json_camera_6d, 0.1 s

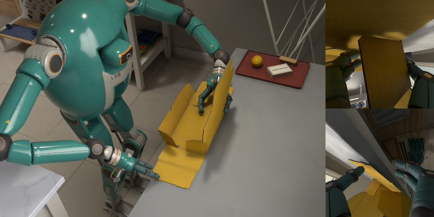R -38 233 1285, 82 42 40, -39 -9 91, 64, tips 0 -41 140, 12 40 142, -12 40 142. L 208 4 1449, -19 94 -29, 90 5 -43, 84, tips 0 51 145, 12 -50 145, -12 -48 147. Base. Camera 1835, -8 -73 -68
{"right": {"position": [-0.038, 0.233, 1.285], "rotation": [-0.420, 0.903, -0.090, -0.394, -0.093, 0.914], "gripper": 0.064, "thumb": [0.000, -0.041, 0.140], "index": [0.012, 0.040, 0.142], "middle": [-0.012, 0.040, 0.142]}, "left": {"position": [0.208, 0.004, 1.449], "rotation": [0.386, 0.342, 0.857, 0.903, 0.052, -0.427], "gripper": 0.084, "thumb": [0.000, 0.051, 0.145], "index": [0.012, -0.050, 0.145], "middle": [-0.012, -0.048, 0.147]}, "base": [0.000, 0.000, 0.000]}

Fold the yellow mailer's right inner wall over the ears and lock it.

{"right": {"position": [-0.005, 0.220, 1.295], "rotation": [-0.386, 0.917, -0.099, -0.390, -0.065, 0.919], "gripper": 0.064, "thumb": [0.000, -0.042, 0.140], "index": [0.012, 0.040, 0.142], "middle": [-0.012, 0.040, 0.142]}, "left": {"position": [0.209, 0.014, 1.462], "rotation": [0.417, 0.323, 0.850, 0.893, 0.028, -0.449], "gripper": 0.086, "thumb": [0.000, 0.052, 0.146], "index": [0.012, -0.051, 0.147], "middle": [-0.012, -0.050, 0.147]}, "base": [0.000, 0.000, 0.000]}
